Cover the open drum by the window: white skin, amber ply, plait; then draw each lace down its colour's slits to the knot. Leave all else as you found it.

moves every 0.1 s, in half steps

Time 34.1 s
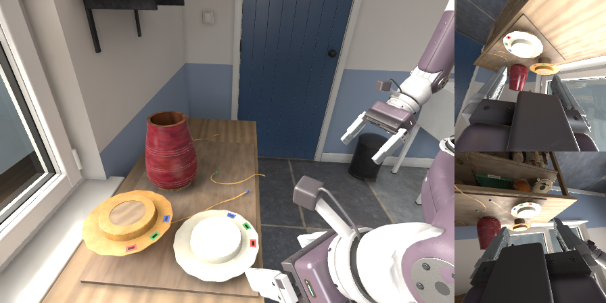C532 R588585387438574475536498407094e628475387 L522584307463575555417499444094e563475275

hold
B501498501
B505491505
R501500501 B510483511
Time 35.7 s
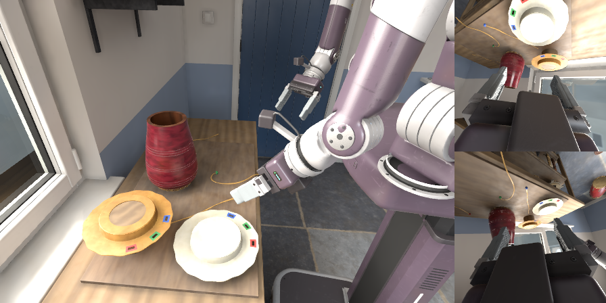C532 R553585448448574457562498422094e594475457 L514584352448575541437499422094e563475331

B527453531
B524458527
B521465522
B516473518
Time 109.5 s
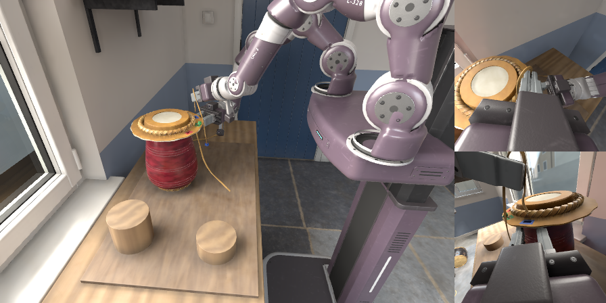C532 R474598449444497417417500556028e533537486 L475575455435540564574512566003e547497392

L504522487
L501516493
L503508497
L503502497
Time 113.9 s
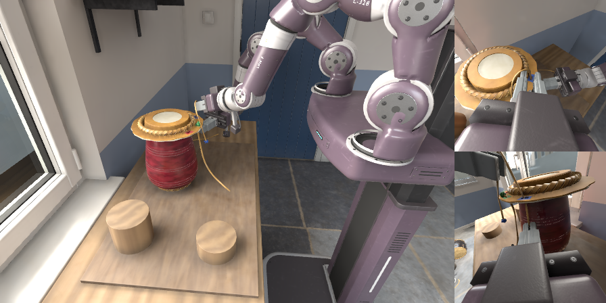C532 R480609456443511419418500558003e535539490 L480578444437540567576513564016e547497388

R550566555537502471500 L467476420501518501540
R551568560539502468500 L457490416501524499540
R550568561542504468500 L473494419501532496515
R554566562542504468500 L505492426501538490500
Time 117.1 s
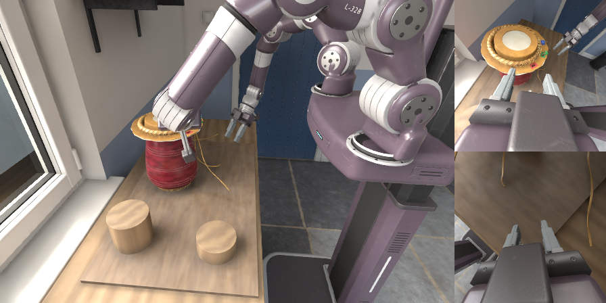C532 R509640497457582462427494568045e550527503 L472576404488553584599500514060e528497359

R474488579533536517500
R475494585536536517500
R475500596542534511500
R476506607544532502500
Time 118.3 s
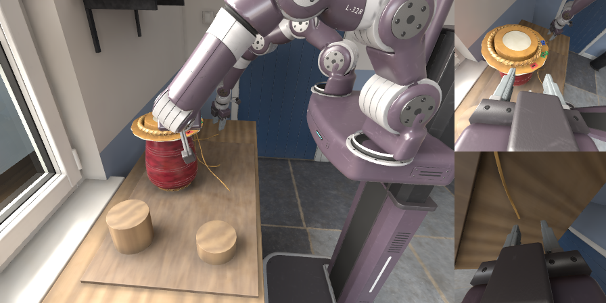C532 R493644541487594531442467575045e537536497 L472576404488553584599500514060e528498359

R482482433468494476500
R488486451474494487500
R493492475484496494500
R497496492
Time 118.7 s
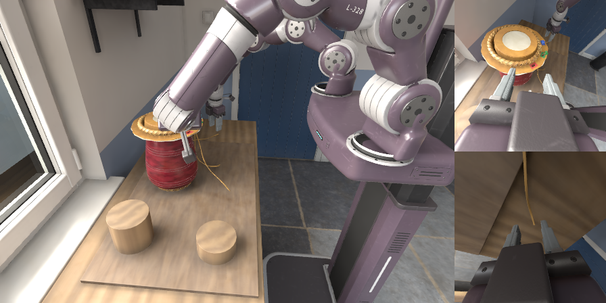C532 R489642530499599512436490576045e531534497 L472576404488553584599500514060e529498359

hold
R501498499
R500500497501500501480
R488510492
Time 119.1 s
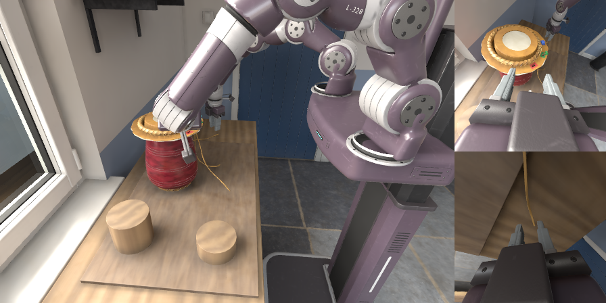C532 R489642530498599513436489576024e531534497 L472576404488553584599500514060e528498359

R475524486
R471534485
R472536486
R484534491
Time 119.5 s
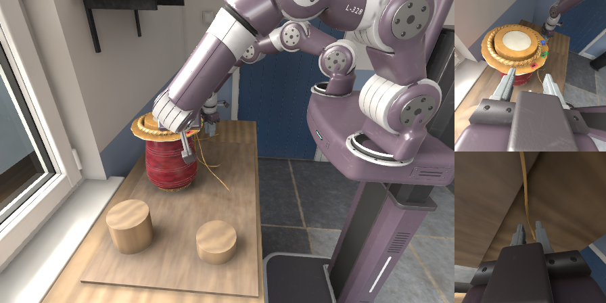C532 R482650527499599512436490576025e527543495 L472576404488553584599500514060e528498359

R496528496
R501514499
R501502499
hold
R501498499500498500500
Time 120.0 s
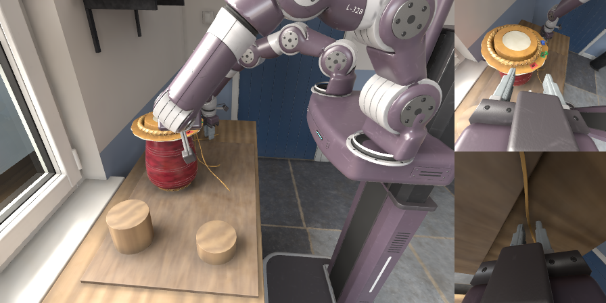C532 R482653527498599513436489576025e527548495 L472576404488553584599500514060e528498359

hold
hold
hold
R504500498
R504504498
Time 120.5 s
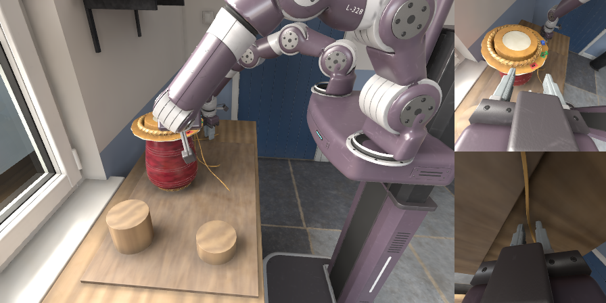C532 R482653527498599512435489576025e527548495 L472576404488553584599500514060e528498359

R501506499
R500506500
R501498499
hold
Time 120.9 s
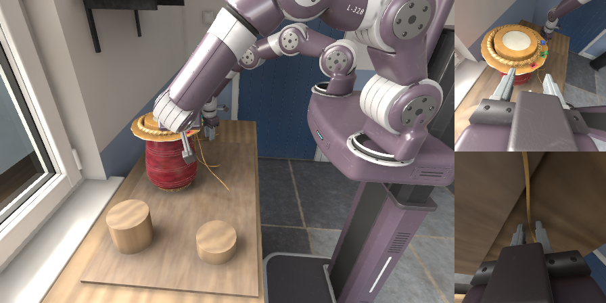C532 R482654526499599512435490576025e527549495 L472576404488553584599500514060e528498359

R500498500
hold
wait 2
R500498500501500501475
hold
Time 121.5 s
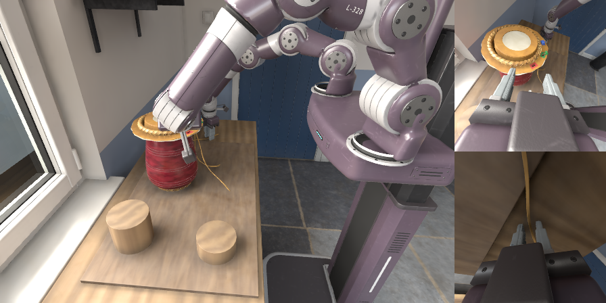C532 R482654526498599513435489576024e527548495 L472576404488553584599500514060e528498359

hold
hold
hold
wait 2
Re493496505
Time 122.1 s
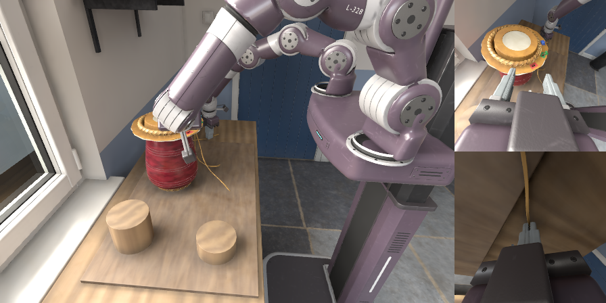C532 R482654527498599513435489576003e527548495 L472576404488553584599500514060e528498359

Re488490508
Re488488508
R503492497
R504468496499502501500
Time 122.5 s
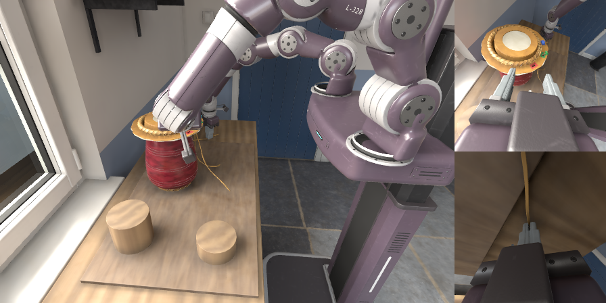C532 R482654527498599513435489576003e525545496 L472576404488553584599500514060e528498359

R504444490499504504500
R514444464501512517500
R524452435499522531500
R530460416495530541500
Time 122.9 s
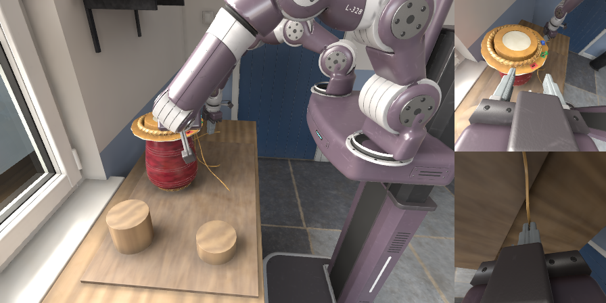C532 R484644521489598514442483580003e527529493 L472576404488553584599500514060e528498359

R529458413492532544500
R517436427484524539500
R506412433474516535500
R500396441465512530500
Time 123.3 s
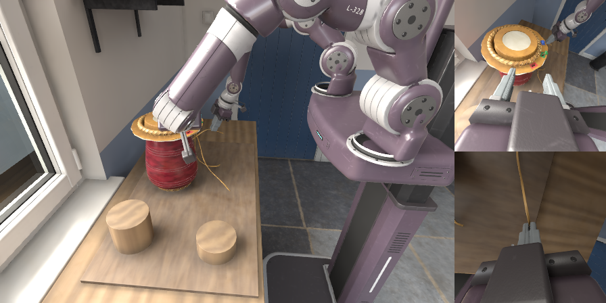C532 R488629503459591508468477592003e532511489 L472576404488553584599500514060e528498359

R496386445462508527500
R498392434460506526500
R501402418457506526500
R505414402456506528500
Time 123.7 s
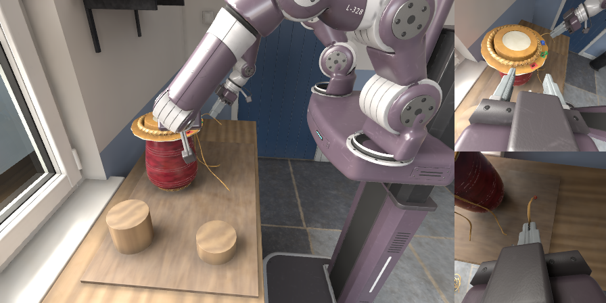C532 R487609492444582490476495597003e540494487 L472576404488553584599500514060e528498359

R509428392458506529500
R510436388459506528500
R510438385459506528500
R511438386459506528500
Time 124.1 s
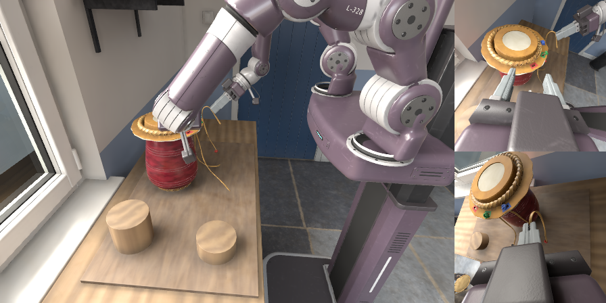C532 R489592465426560469480524595003e543489479 L472576404488553584599500514060e528498359

R513440387459506528500
R513440387459506528500
R511438389460506529500
R510438390465506530500
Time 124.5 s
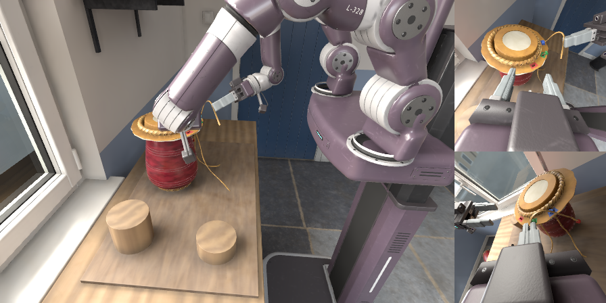C532 R492579440415534459478547585003e540491464 L472576404488553584599500514060e528498359

R506442395469504531500
R487458421492502530500
R467480456520500526500
R457494482535500521500
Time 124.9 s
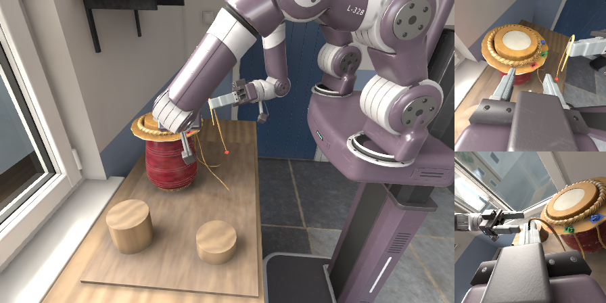C532 R489570423410513459469546583003e538494447 L472576404488553584599500514060e528498359

R455500497541500518500
R453502501542500516500
R455504500542500513500
R463502499537500512500
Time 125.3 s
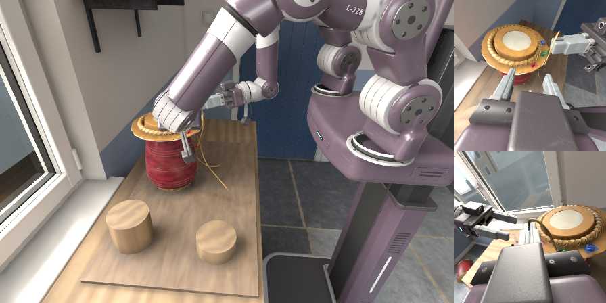C532 R478571423408513463465514592003e537495445 L472576404488553584599500514060e528498359

R470500500529500510500
R483500501516500506500
R496500502506500503500
hold
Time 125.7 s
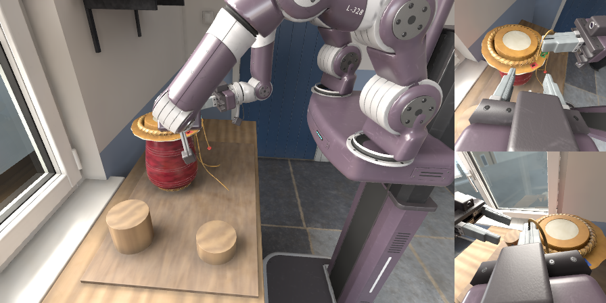C532 R474571422407514465464499593003e537495445 L472576404488553584599500514060e528498359

hold
hold
hold
hold
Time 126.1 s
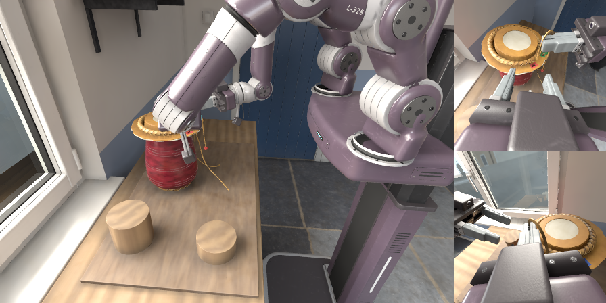C532 R474571422407514465464499593003e537495445 L472576404488553584599500514060e528498359

R503498503
hold
hold
hold
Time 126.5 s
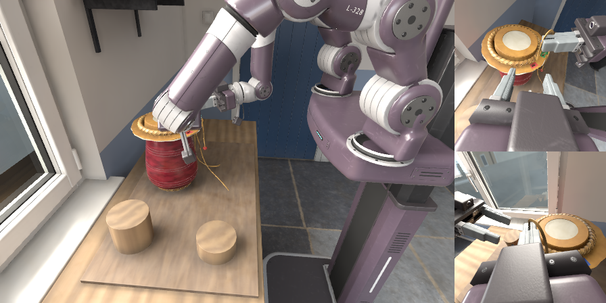C532 R474571423407514465464499593003e537495445 L472576404488553584599500514060e528498359

hold
hold
hold
R500500497501494496500
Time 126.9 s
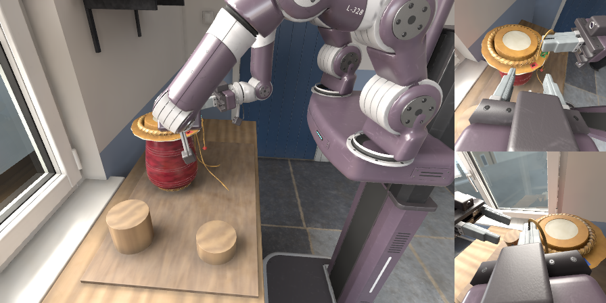C532 R474571423407514465464499593003e537495445 L472576404488553584599500514060e528498359

R498502493504488493500
R497504494505484491500
R497506494505482491500
R498504493505482491500
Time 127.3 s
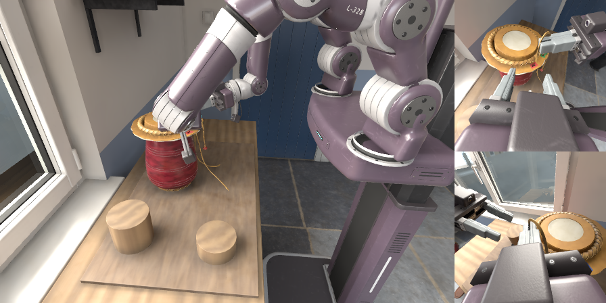C532 R473572421413520456454499589003e537493449 L472576404488553584599500514060e528498359

R497504492504482490500
R497504492504482490500
R498506493504484493500
R501514496504490496500
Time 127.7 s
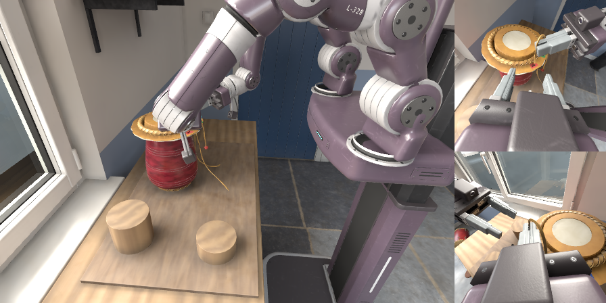C532 R472573420420527447444499583003e537492453 L472576404488553584599500514060e528498359

R501518499
R503512500
R503502500499500499500
hold
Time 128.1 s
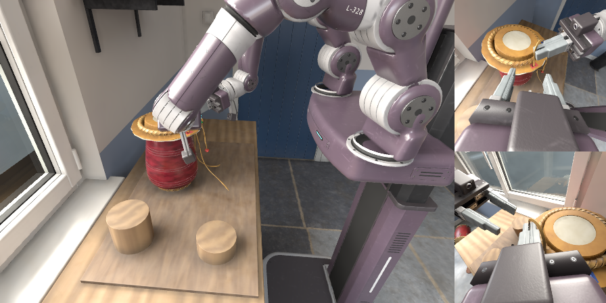C532 R471577419422529445442499581003e535493453 L472576404488553584599500514060e528498359

hold
hold
hold
R500498503 L506500500510494504480
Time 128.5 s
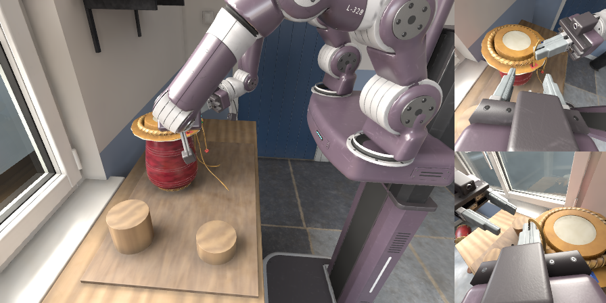C532 R471576419422529444442500581003e535493453 L472576404488553584599500514060e528498359

R500498506 L508506500522488509500
L510528504533482514500
R501500501 L512554514540478515500
R501508501 L512572532543476515500
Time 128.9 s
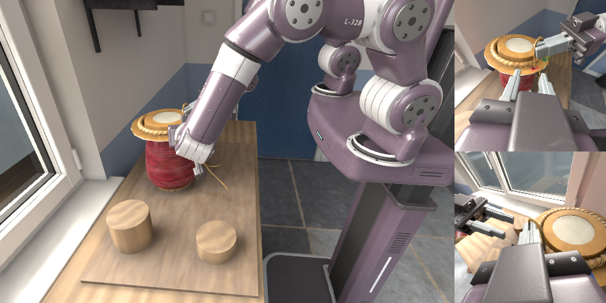C532 R471577420422529444442500581003e535494454 L474582405474531592596504526040e526507356

R503516503 L509576546545474513488
R504518504 L506564554542478511500
R506518505 L504546552533484508500
R507518504 L498526550520490505500
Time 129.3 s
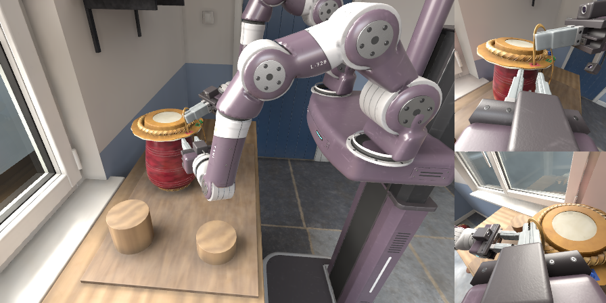C532 R471581420422529444442500581003e533497454 L475596416459501591591501541028e519531362

R507516504 L492508544510494501500
R504510501 L488498540
L485494535
L493494520
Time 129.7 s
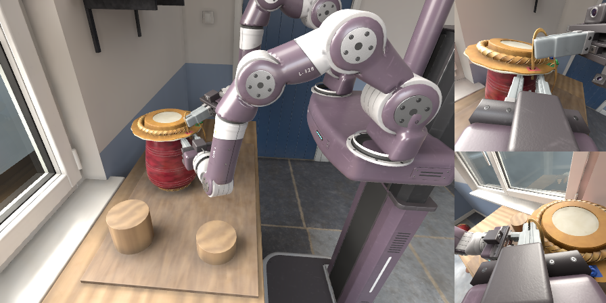C532 R472583421422529444442500581003e531499454 L472597425457496590590500543028e519535370

R503498500
L503498500
hold
hold
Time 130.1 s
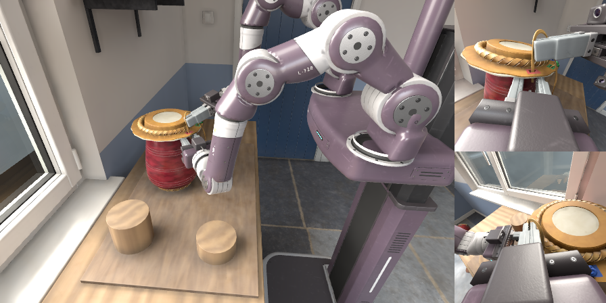C532 R472583421422529444442500581003e531499454 L471597425457496590590500543028e519534370

L501498501500500500472
hold
hold
hold
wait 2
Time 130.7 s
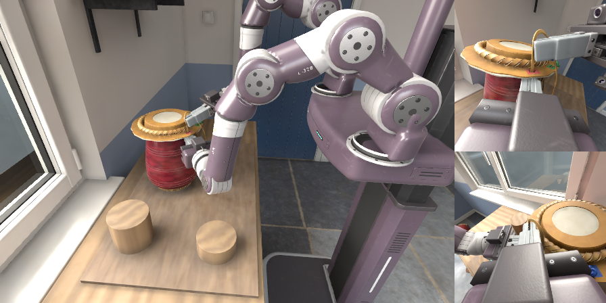C532 R472583421422529444442500581003e531499454 L471597426457497590590500543002e519534370

R503498500501500501513
hold
hold
hold
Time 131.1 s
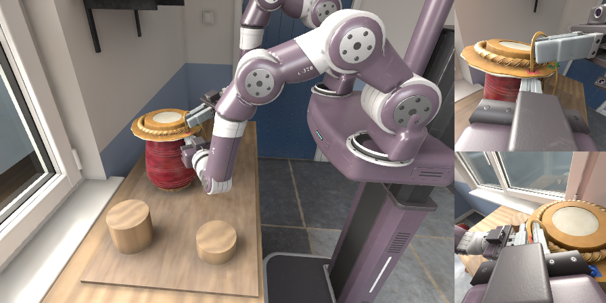C532 R472583421422529445442499581016e531499454 L471597426457497590590500543002e519534370

R513490509 L507510495497500500500
R534476522 L516530488496498499500
R545462543500498497500 L529546477490494491500
R546454566503496494500 L544556467476488481500
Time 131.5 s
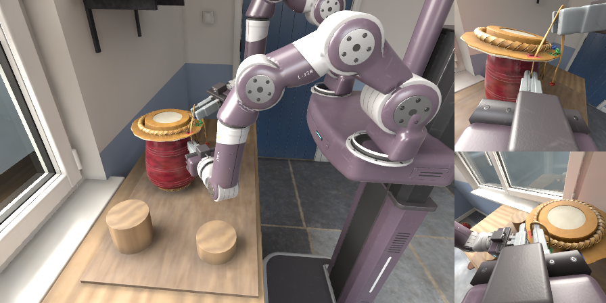C532 R479578428423531444441500581016e535494458 L475605422454504589589498546002e519536369

R536452586504494490540 L554562458468484476500
R522456604505490486540 L560564452463482472500
R516460611512488478540 L560564449462482471500
R520458612524490473540 L560564449460482470500
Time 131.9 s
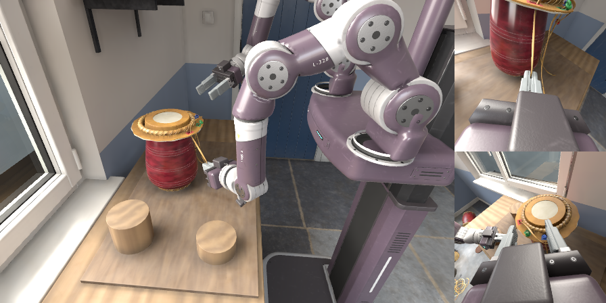C532 R484570447430541441436502577060e548482473 L486617412447533578582495557002e522530366

R526454612530490473534 L561564447460482470500
R527454610530490473500 L562562446460480470500
R522460601526492475500 L562562446460480470500
R515470578519494479500 L562560446460480470500
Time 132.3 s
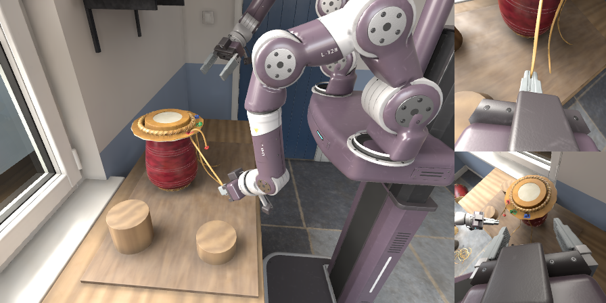C532 R490560473446567449431500573094e562472477 L501633399450568553570497571002e525526368

R510482549512496487500 L557556449466484475500
R505492521 L547548459478488483500
L538538467487492491500
L531530474493496496500
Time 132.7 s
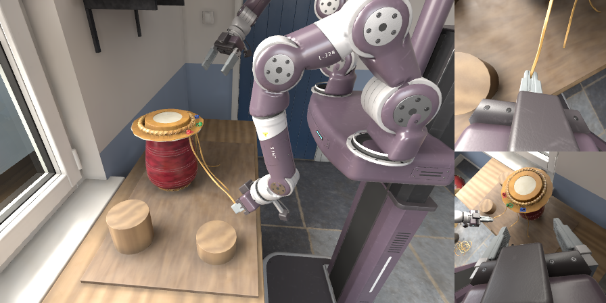C532 R491559477449571451430500572094e563472478 L510642392454580539564500577002e526528370

L520520483
L510510492500500500500
L501502499500500500528
hold
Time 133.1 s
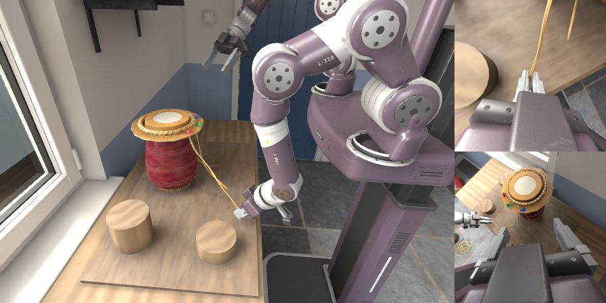C532 R490559477449571451430500572094e563472478 L512645390455581537564500577026e526531368

hold
hold
hold
hold
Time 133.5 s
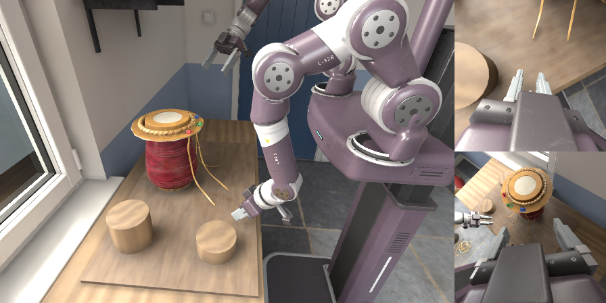C532 R491559477449571451430500572094e563472478 L512645390455581537564500577030e526531369

hold
hold
R501498499
hold
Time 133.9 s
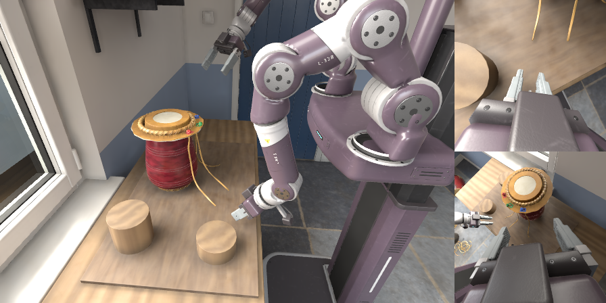C532 R490559477449571451430500572094e563472478 L512645390455581537564500577030e526531369

hold
R503498497
hold
hold
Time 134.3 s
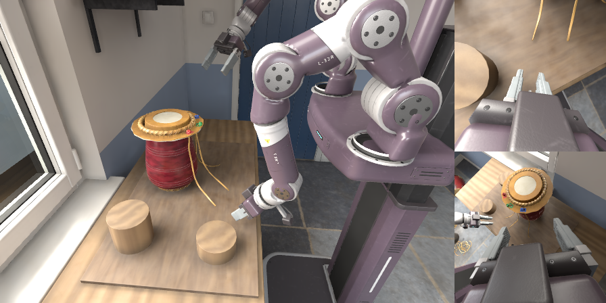C532 R490559477449571451430500572094e563471477 L512645390455581537564500577030e526531369

hold
hold
hold
L508472491
L509444481501498501500
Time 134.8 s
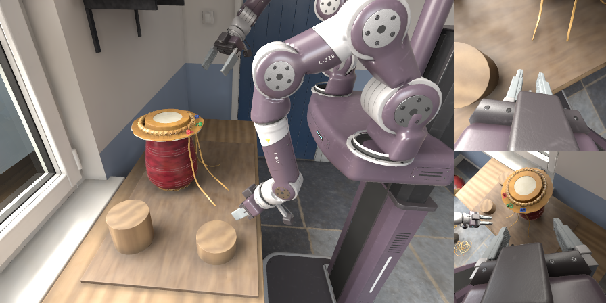C532 R490559477449571451430500572094e563472477 L513645389455581537564500577030e527529368

L494424465503494503500
L475412450503490506540
R501498499 L463408442506486508540
L459406438506484508540
